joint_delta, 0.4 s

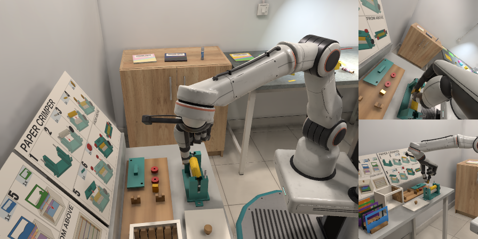R joints -38 23 76 -76 127 78, 556 227 136, 1 0 -100, 7 -100 0, 0, tips 20 52 176, 23 80 178, 9 64 89, -15 61 79, -31 59 72. Torso joints 302. Base. Camera 511 891 678, 8 -85 -53, -100 -9 -1

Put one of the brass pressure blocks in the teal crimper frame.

R438478544522482532500t502510497i501491497m500500500r500501500l501499501 B500500500
